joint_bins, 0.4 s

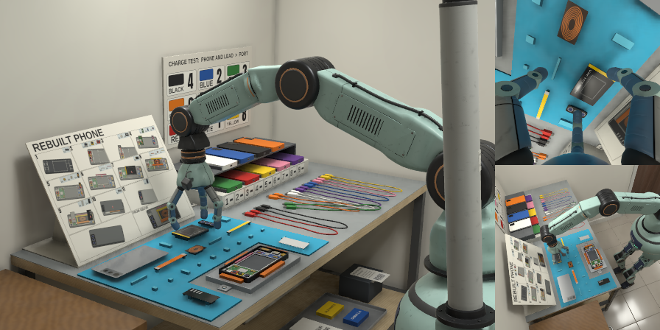R joints 5 56 53 0 69 0, 629 -53 46, -10 1 -99, 99 -9 -10, 100, tips 0 -58 147, 50 29 147, -50 29 147. Torso joints 290. Base. Camera -320 1192 614, 53 -81 -26, -84 -55 1

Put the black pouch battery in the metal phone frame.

127 133 128 128 123 127 179 128 128 128 128 128 128 128 128 128 128 128 128 128
